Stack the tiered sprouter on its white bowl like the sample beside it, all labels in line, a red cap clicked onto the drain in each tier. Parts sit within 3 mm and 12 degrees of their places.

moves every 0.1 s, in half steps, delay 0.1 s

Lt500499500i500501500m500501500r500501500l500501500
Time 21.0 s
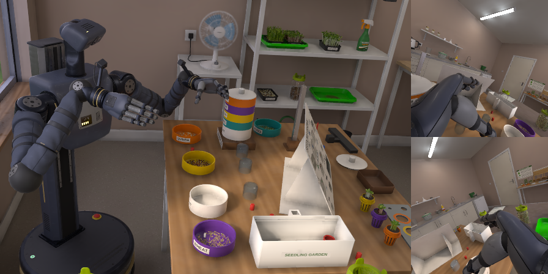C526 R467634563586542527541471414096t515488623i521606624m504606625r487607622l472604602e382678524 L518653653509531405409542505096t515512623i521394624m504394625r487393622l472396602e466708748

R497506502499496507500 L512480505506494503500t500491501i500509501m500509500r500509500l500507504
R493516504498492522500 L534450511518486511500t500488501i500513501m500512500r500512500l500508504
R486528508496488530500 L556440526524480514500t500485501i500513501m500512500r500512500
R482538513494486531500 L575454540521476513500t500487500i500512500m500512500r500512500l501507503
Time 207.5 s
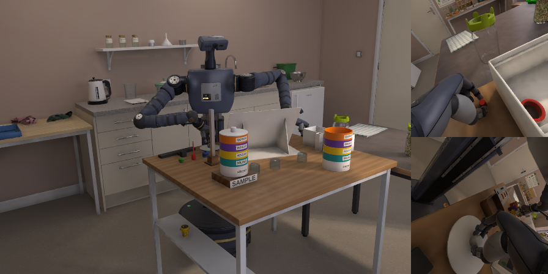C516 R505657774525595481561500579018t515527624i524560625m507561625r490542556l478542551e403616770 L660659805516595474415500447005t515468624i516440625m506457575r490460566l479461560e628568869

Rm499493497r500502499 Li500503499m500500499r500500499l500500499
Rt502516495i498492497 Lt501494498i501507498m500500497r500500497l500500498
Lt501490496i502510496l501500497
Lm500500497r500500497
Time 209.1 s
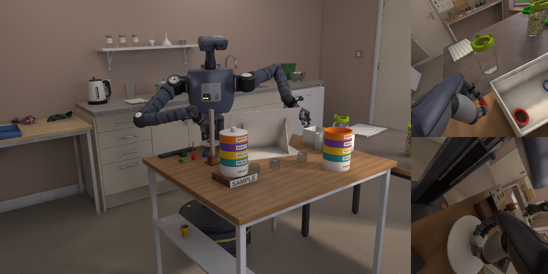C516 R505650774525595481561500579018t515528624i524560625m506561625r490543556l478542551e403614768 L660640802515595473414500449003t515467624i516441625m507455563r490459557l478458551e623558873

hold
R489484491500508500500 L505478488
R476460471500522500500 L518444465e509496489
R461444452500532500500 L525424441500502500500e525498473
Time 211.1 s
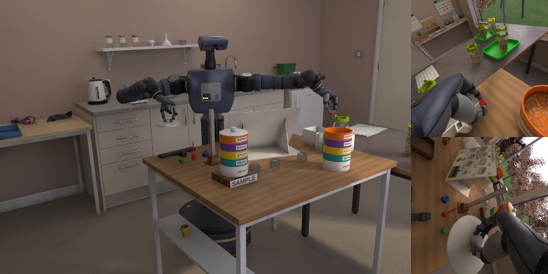C516 R446602714495595470598500482018t516528624i524560625m506561625r490543556l478542551e377580787 L668599711506595470403498474003t515467624i516441625m507455563r490458556l478458551e647571797

R433456440498538500500 L498492388498508498500
R433460442498536500500 L498500388498506500500e463502400
R433462444500536500500e505482484 L500510390498504500500
R433462446500536502500 L505530402
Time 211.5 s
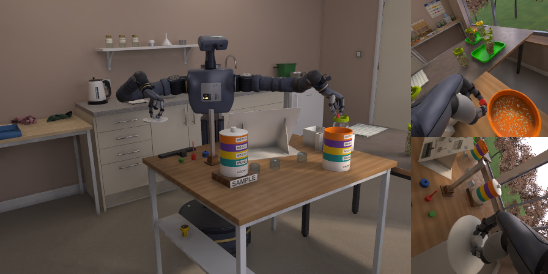C516 R431593701487595473590500456018t516528624i524560625m506561625r490543556l478542551e378577785 L667599687504595469402497479003t515466624i516441625m507455563r490457556l478458551e638572775

R433462446498538502500 L510560419498498498500
R450472461498528500500 L511560449498496498500
R477486481500514500500 L507532480
L504508500
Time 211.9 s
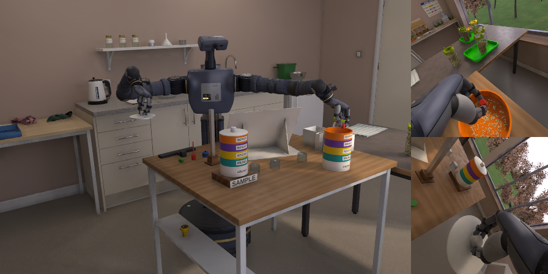C516 R421587693482595476579500439018t516528624i524560625m506561625r490543556l478542551e379575781 L669609674505595469403497478003t515466624i516441625m507455563r490457556l478458551e631575763

R500498504t501516495
hold
R500500500
hold
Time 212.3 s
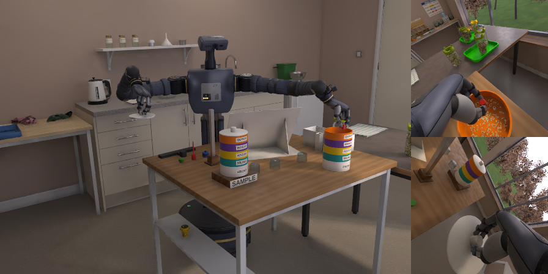C516 R421587693481595476579500439018t515528624i524560625m506561625r490543556l478542551e379575781 L669609675505595469403498478003t515466624i516441625m507455563r490457556l478458551e631575764

L500500498
hold
hold
L500500500
hold
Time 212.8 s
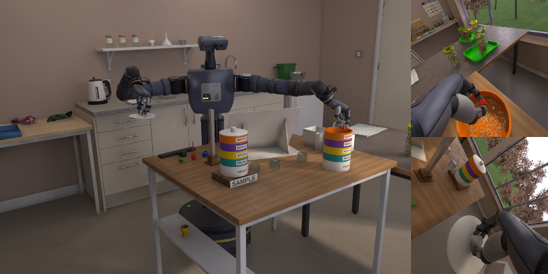C516 R421587693481595476579500439018t515528624i524560625m506561625r490543556l478542551e379575781 L669609674505595469403498477003t515466624i516441625m507455563r490457556l478458551e631575764

L500502498
L499510486498500502500
L499520474498500504500
L499524474500500504500
L497520482500500504500
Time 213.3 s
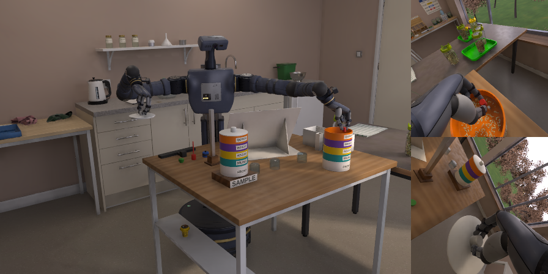C516 R421587693481595476579500439018t515528624i524560625m506561625r490543556l478542551e379575781 L669613670503595468403495478003t515466624i516441625m507455563r490457556l478458551e627576759

L500514494
L502512500
L500512502
L500516500
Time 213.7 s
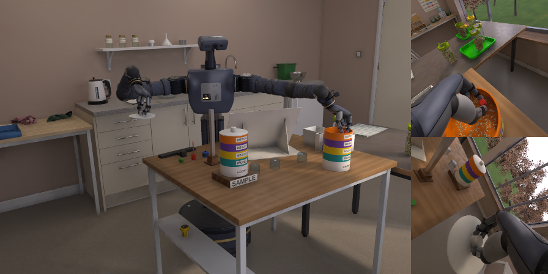C516 R421587693481595476579500439018t515528624i524560625m506561625r490543556l478542551e379575781 L669616669502595468403494477003t515466624i516441625m507455563r490457556l478458551e626577758

L500518500
L500516500
L500514500
L500512500
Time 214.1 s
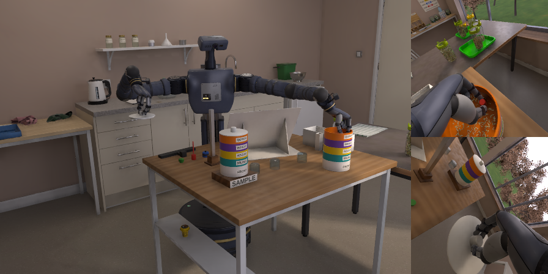C516 R421587693481595476579500439018t515528624i524560625m506561625r490543556l478542551e379575781 L669619669502595468403494477003t515466624i516441625m507455563r490457556l478458551e626578758

L500510500
Rt500516496 L500510500
L500510500
L500508500500500500500
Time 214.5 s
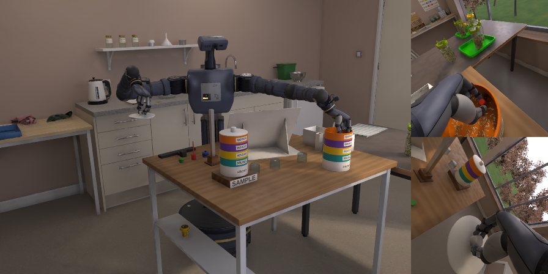C516 R421587693481595476579500439018t514528624i524560625m506561625r490543556l478542551e379575781 L669620669502595468403494477003t515466624i516441625m507455563r490457556l478458551e626579758

hold
hold
R487496491500514500500 L500506500t501493498i501508497
R469492480500530500500 L500502500t500498499i500503499
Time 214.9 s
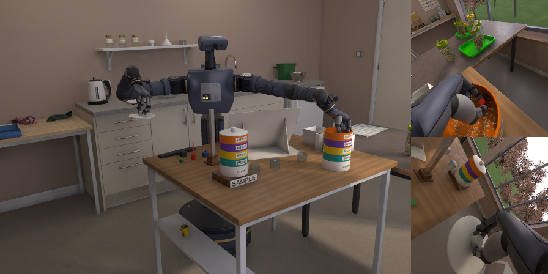C516 R419587693480595476576500436018t514528624i524560625m506561625r490543556l478542551e379575781 L669620669502594467403495477003t515466624i516441625m507455563r490457556l478458551e626579759

R452488471500538500500 Lt500501500i500499500
R440486463500538500500 Lt500502500i500498500
R430482458498536502500 Lt500503500i500497500
R424482456500536502500t503516495 L500498500t500504500i500496500
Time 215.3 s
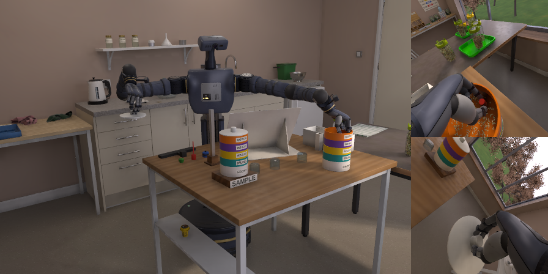C516 R407584685475595483556500417018t514528624i524560625m506561625r490543556l478542551e380574778 L668620669502595468403494477007t515469624i516439625m507455563r490457556l478458551e626579759

R422480456500538500500 L500488500i499495500m500500502r500502504l500501502
R421482454500538500500 L500476500t500502500m500501507r500501504l501502505
R419480454498536502500 L500460500t500502500m500501505r500502507l500501504
R420480456498536502500 L498444504i500499500
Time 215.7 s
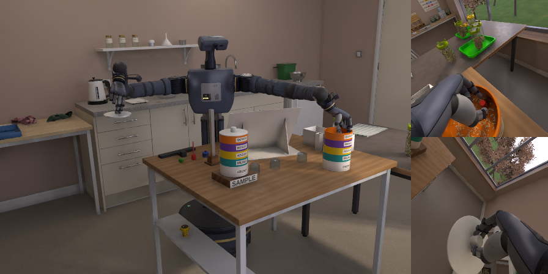C516 R389580676471595491531500405018t515528624i524560625m506561625r490543556l478542551e384571771 L668616669502595468403494478012t515472624i515434625m507456568r490459561l478460555e626577758

R426482458498536502500e526472465 L487432527500508498500m500501504r500499503l500500502
R432484462500538502500e530470462 L475432553500518498500r500500502e560480571
R446484471498538502500e528472466 L468438574500520498500t500500501r500500502l500500502
R463486478498534502500 L462448582500518498500m499500502
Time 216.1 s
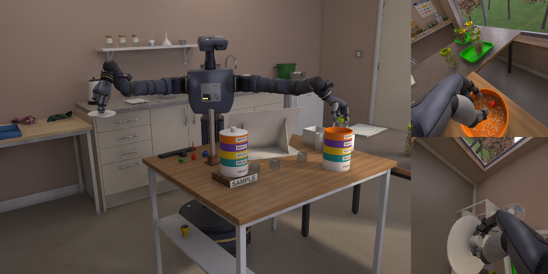C516 R375577668470595499504500400017t515528624i524560625m506561625r490543556l478542551e391565763 L664601679501594467401496487013t515473624i515433625m507458572r490460565l478460557e636573771

R479494487500522502500 L458456584500518498500m499499502r500500501
R494498494 L455456585500518500500l501500501
L455458587500516500500m500499501
L457456586500516500500l501501501
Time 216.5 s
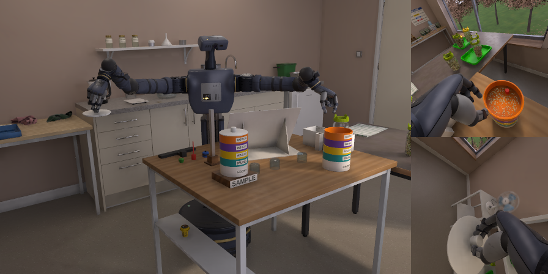C516 R372576667469595502494501400017t515528624i524560625m506561625r490543556l478542551e393563761 L654592697499594466400498499013t515473625i515433625m506457574r490460566l478460559e644571789

L459458586500518500500
L458458584500518500500
L458458582500520500500
L462460574500522498500
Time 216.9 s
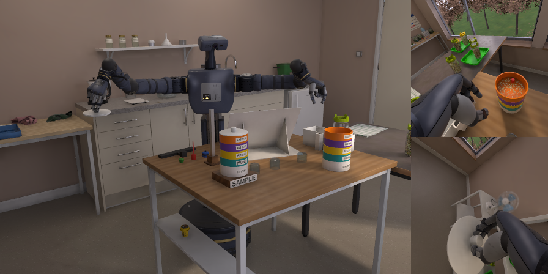C516 R372576667469595502494500400017t515528624i524560625m506561625r490543556l478542551e393563761 L646583715495594466401500512013t515473625i515433625m506457574r490460566l479461559e648569805

L476476545500516500500
L491492517
hold
hold
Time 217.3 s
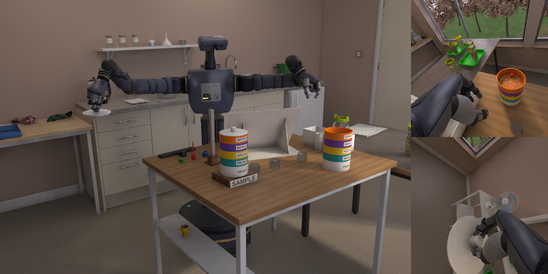C516 R372576667469595502494500400017t515528624i524560625m506561625r490543556l478542551e393563761 L642579721493594466402500519013t515473625i515433625m506457574r490460566l479461559e648568811

hold
B500500503
B500500510
L502500500 B499500518
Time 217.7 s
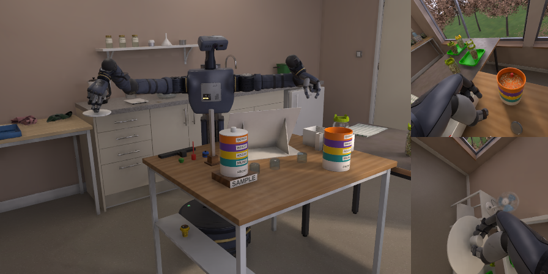C516 R373576665469595502495500400017t515528624i524560625m506561625r490543556l478542551e394563760 L643579722493594466402500518013t515473625i515433625m506457574r490460566l479461559e649568812

B499500525
R504498500 L504500502 B499500531
R504498500 B499500538
B498500544
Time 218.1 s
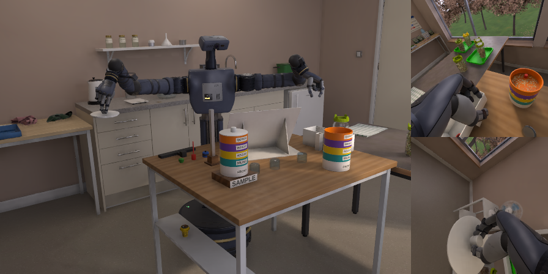C516 R390576654469595499504500400017t515528624i524560625m506561625r490543556l478542551e401563750 L653579735496594466400500509013t515473625i515433625m506457574r490460566l479461559e650568825

L500500502 B498500550
R502498500 B498500555
L502500502 B498500561
L502500502 B498500565
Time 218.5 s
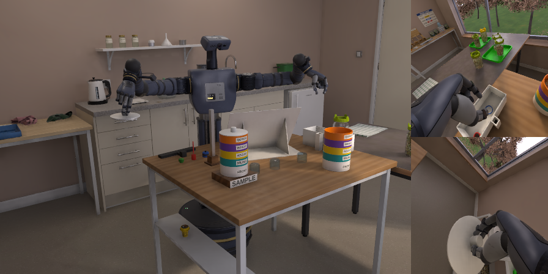C516 R421576637470595494520500402017t515528624i524560625m506561625r490543556l478542551e416563734 L667579761502594466400500493013t515473625i515433625m506457574r490460566l479461559e649568849

B498500570
B498500574
R502498502 L500500502 B497500577
R502498502498498500500 B497500579
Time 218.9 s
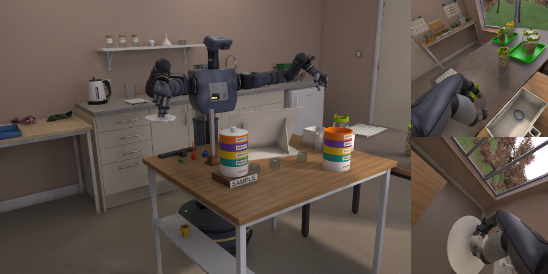C516 R466576624472595488541500409017t515528624i524560625m506561625r490543556l478542551e440563717 L679579798510594467404500471013t515473625i515433625m506457574r490460566l479461559e642568881

B497500582
R500500500500500500500 B497500584
B497500585
B497500585
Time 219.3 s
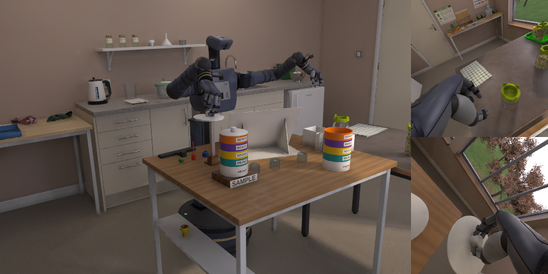C516 R519576620476595481563500422017t515528624i524560625m506561625r490543556l478542551e471563705 L683579843517594470414500449013t515473625i515433625m506457574r490460566l479461559e626568913

B497500585
B497500584
B497500583
R498498500 B497500581
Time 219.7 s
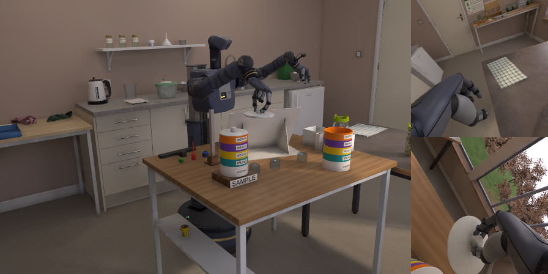C516 R572576631481595475580500441017t515528624i524560625m506561625r490543556l478542551e504563700 L675580887524594475430500429013t515473625i515433625m506457574r490460566l479461559e602568941

B498500579
B498500575
B497500571
B497500567
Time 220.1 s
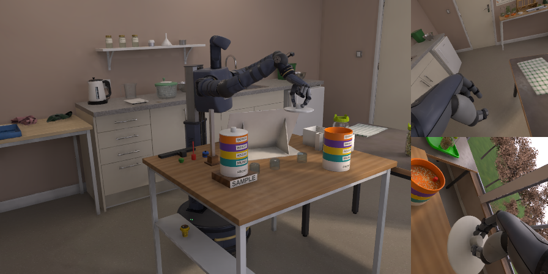C516 R616576651487595472592500460017t515528624i524560625m506561625r490543556l478542551e535563703 L658580924529594482448499415013t515473625i515433625m506457574r490460566l479461559e575568960

R496498500 B498500563
B498500557
R498502498 L502500498 B498500551
B498500546
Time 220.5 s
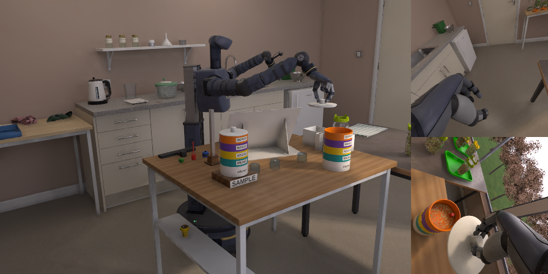C516 R646576674493595470597500477017t515528624i524560625m506561625r490543556l478542551e557563710 L640580949532594487463499407013t515473625i515433625m506457574r490460566l479461559e552568971

B499500540
R498498498 B499500533
L500500498 B499500526
B499500519
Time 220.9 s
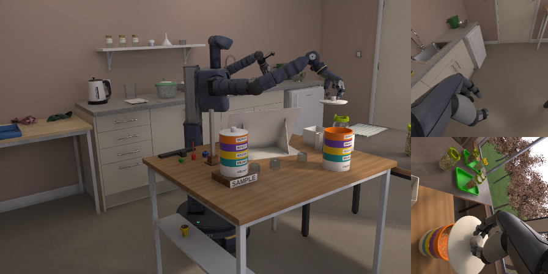C516 R662576689496595469599500487017t515528624i524560625m506561625r490543556l478542551e569563716 L627580963533594490473500404013t515473625i515433625m506457574r490460566l479461559e538568975

R498500498 B499500512
R498500496 L502498498
hold
hold
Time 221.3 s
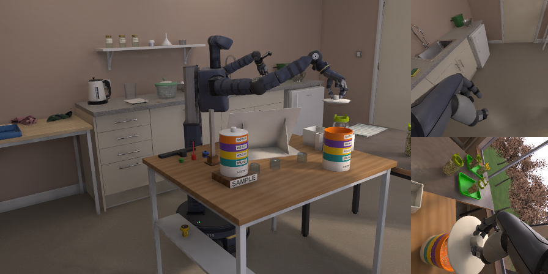C516 R665576692497595469599500489017t515528624i524560625m506561625r490543556l478542551e571563718 L625579965533594491476500403013t515473625i515433625m506457574r490460566l479461559e535568975

L500500500
hold
hold
R483532475502502500500
R465566448504502498500
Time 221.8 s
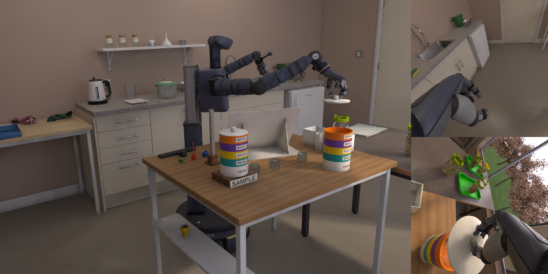C516 R664576692497595469599500489017t515528624i524560625m506561625r490543556l478542551e570565716 L625579965533594491476500403013t515473625i515433625m506457574r490460566l479461559e535568975

R454582432504502498500
R456580432504502498500
R459580440506502498500
R463574450504502498500
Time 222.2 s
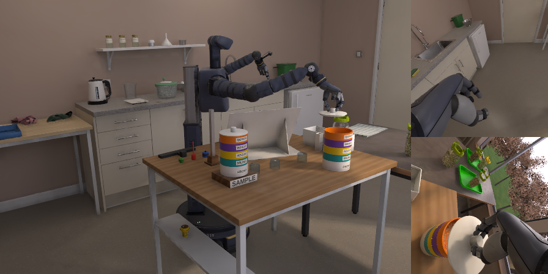C516 R655594677497596472599499487017t515528624i524560625m506561625r490543556l478542551e558574708 L625579964533594491475500403013t515473625i515433625m506457574r490460566l479461559e535568975

R478546469502502498500t501516496
R493516488
hold
hold
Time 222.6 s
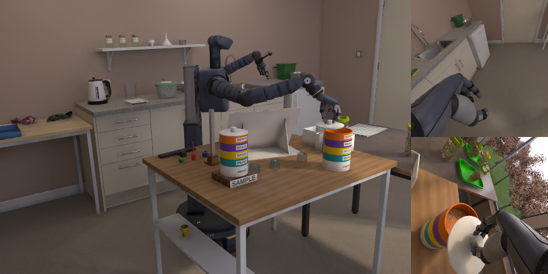C516 R651602672498596474599498486017t515528624i524560625m506561625r490543556l478542551e554576707 L625579965533594491475500403013t515473625i515433625m506457574r490460566l479461559e535568975

hold
hold
R521502509
R543504518500500502500
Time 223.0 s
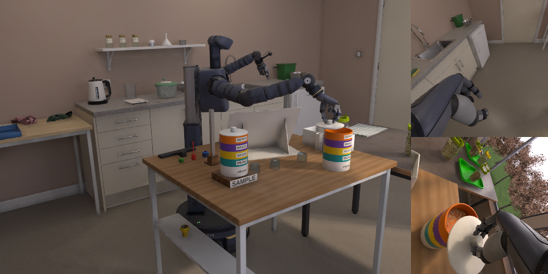C516 R652602672498596474599498486017t515528624i524560625m506561625r490543556l478542551e556576707 L625579965533594491475500403013t515473625i515433625m506457574r490460566l479461559e535568975

R553508521
R549510519500500502500
R535512514
R521512509
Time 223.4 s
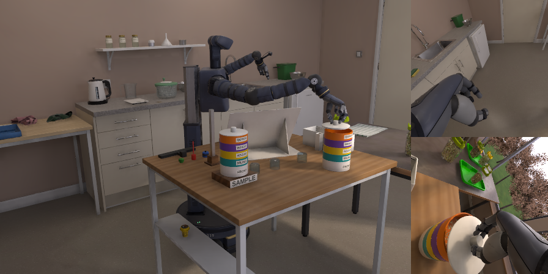C516 R662604677497597474599500486017t515528624i524560625m506561625r490543556l478542551e567575714 L625580965533594491476500403013t515473625i515433625m506457574r490460566l479461559e535568975

R508514502
R502514500
R500512500
R500510500
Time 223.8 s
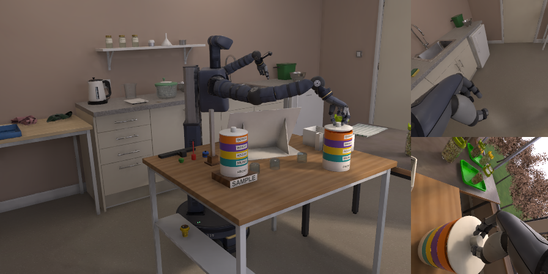C516 R664608677497597474599500486017t515528624i524560625m506561625r490543556l478542551e568577715 L625579965533594491475500403013t515473625i515433625m506457574r490460566l479461559e535568975

R500508500
R498508500
hold
hold
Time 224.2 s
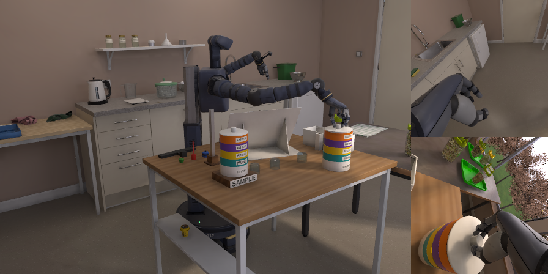C516 R664609677497597474599499486017t514528624i524560625m506561625r490543556l478542551e567577715 L625579965533594491475500403013t515473625i515433625m506457574r490460566l479461559e535568975

hold
hold
Rt501512497i499493498m500495498 Lt501504500i500496500
Rt500504499i500498499m500498499 Lt501513500i500488500
Rt500499500i500501500m500501500 Lt500520500i500481500
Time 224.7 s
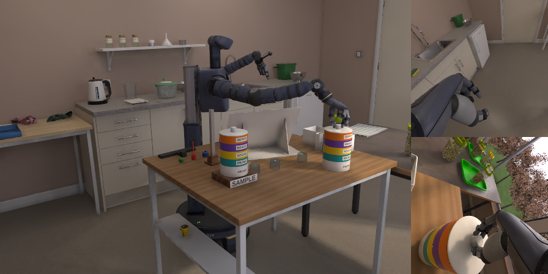C516 R664609677497597474599499486018t514528624i524560625m506562625r490543556l478542551e567577715 L625579965533594491475500403021t515478625i515428625m506457574r490460566l479461559e535568975

Rt500498500i500502500m500502500 Lt500519500i500482500
Rt500497500i499503500m500503500
Rt500496500i500504500m500504500 Li500495500
R500500500t500489500i500514500m500512500r500498504l500499504
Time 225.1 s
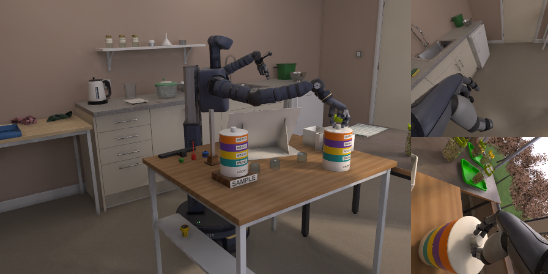C516 R664609677497597474599499486025t514524624i524564625m506566625r490543556l478542551e567577715 L625579965533594491475500403048t515496625i515410625m506457574r490460566l479461559e535568975

Rt501483500i500521500m500519500l500499503
Rt501480500i500523500m500522500r500498506l501498506
Rt501488500l500499503
Rt500494500r500500504l500500503
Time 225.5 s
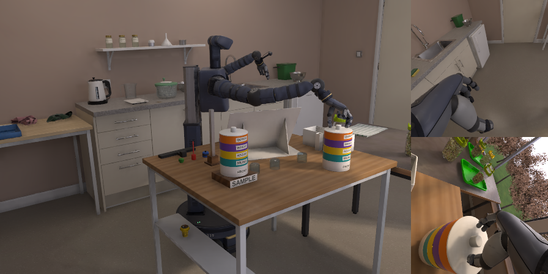C516 R664610677497597474599499486070t515504625i524589626m506589626r490541562l478539556e567577715 L625579965533594491475500403049t515497625i515409626m506457574r490460566l479461559e535568975

Rm501502500r500500502l500500502
R500498500r500500502
R500488500r500500502l501500501
R500476500l501500501
R500460500e506476502
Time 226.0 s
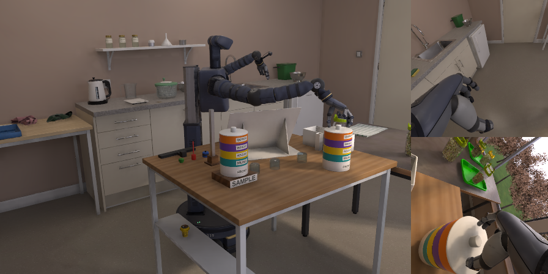C516 R664608677497597474599499486073t515502625i524591626m507591625r490541565l479540559e568576715 L625579965533594491475500403049t515497625i515409626m506457574r490460566l479461559e535568975

R494446502r500499501e500474498
R470438506e477480481
R443434511e448486463
R421440514
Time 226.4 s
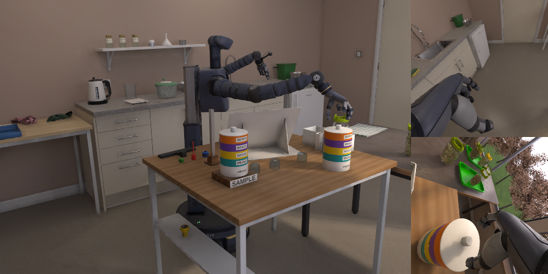C516 R660596678497596474599499486073t515502625i524591625m507591625r490540566l479539559e562572711 L625580965533594491476500403049t515497625i515409626m506457574r490460566l479461559e535568975

R409454517
R405462519502500502500
R405464521
R407464521
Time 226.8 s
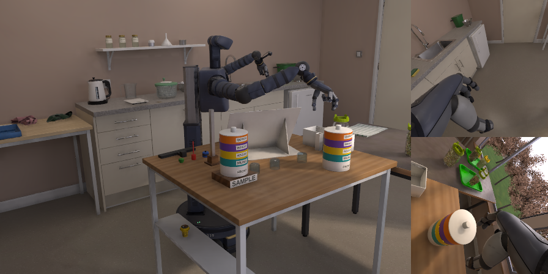C516 R641586682497596474599499486073t515502625i524591625m507591625r490540566l479539559e544571702 L625579965533594491475500403049t515497625i515409626m506457574r490460566l479461559e535568975

R413464519
R445476511
R480492503
hold
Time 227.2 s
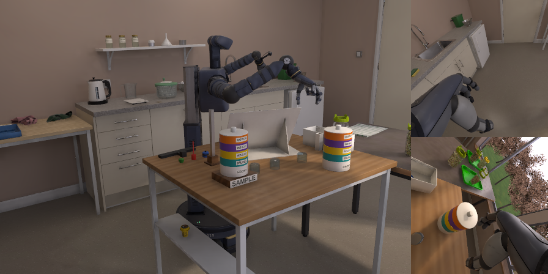C516 R626580685497596474599499486073t515502625i524591626m507591625r490540566l479539559e534570700 L624579965534594491475500403049t515497625i515409626m506457574r490460566l479461559e535568975

hold
R500500500
hold
R498498500 L496498500
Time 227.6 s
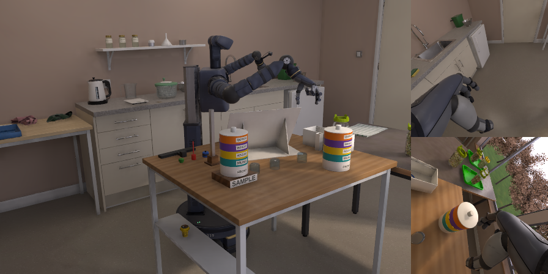C516 R627580685497597474599500486073t515502625i524591625m507591625r490540566l479539559e534570700 L625579965533594491476500403049t515497625i515409626m506457574r490460566l479461559e535568975

R498498500 L496498500
hold
hold
hold
